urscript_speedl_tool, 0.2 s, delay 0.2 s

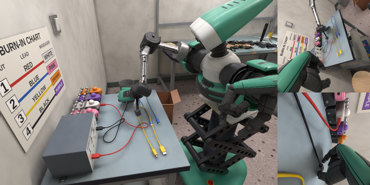R -83 477 739, 10 71 70, -99 0 14, 12, tips 14 28 124, 15 67 125, 6 43 74, -10 40 66, -21 39 60. L 201 245 261, -36 91 -22, 56 1 -83, 14, tips 15 -27 124, 15 -68 126, 6 -44 74, -10 -41 66, -22 -39 60. Base. Camera 489, -2 49 87, 100 4 0

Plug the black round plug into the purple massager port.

speedl(in_tool([0.000, 0.000, 0.000, 0.00, 0.00, 0.00]), a=5) # right
rq_move(255) # right
set_thumb([0.000, 0.008, 0.001]) # right
set_index([0.000, -0.012, 0.002]) # right
set_middle([0.000, 0.000, 0.000]) # right
set_ring([0.000, 0.000, 0.000]) # right
set_little([0.000, 0.000, 0.000]) # right
speedl(in_tool([0.000, 0.000, 0.000, 0.00, 0.00, 0.00]), a=5) # left
rq_move(218) # left
set_thumb([0.000, 0.000, 0.000]) # left
set_index([0.000, 0.000, 0.000]) # left
set_middle([0.000, 0.000, 0.000]) # left
set_ring([0.000, 0.000, 0.000]) # left
set_little([0.000, 0.000, 0.000]) # left
set_base([0.000, 0.000, 0.00])
